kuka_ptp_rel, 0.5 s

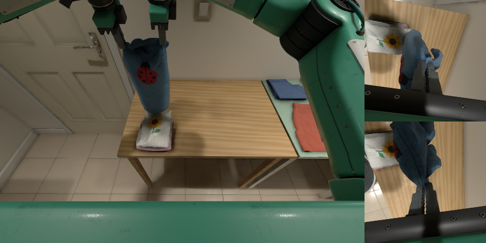R joints 104 6 -81 73 88 -97 -22, 658 67 455, 24 4 -97, 97 -1 24, 4. L joints 110 40 -92 92 -85 90 140, 662 211 441, 24 -3 -97, 97 -3 24, 4. Torso joints 670. Base. Head 0 53. Camera 132 1 692, 60 0 -80, 0 -100 0

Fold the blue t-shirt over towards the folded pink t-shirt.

R: PTP_REL {A1 -1.41, A2 2.52, A3 -0.77, A4 9.67, A5 0.05, A6 0.71, A7 7.17}
R: GRIP(0.0)
L: PTP_REL {A1 -1.07, A2 3.93, A3 -0.29, A4 9.29, A5 -1.07, A6 -1.30, A7 5.30}
L: GRIP(2.0)
SET_torso({t1 -0.9})
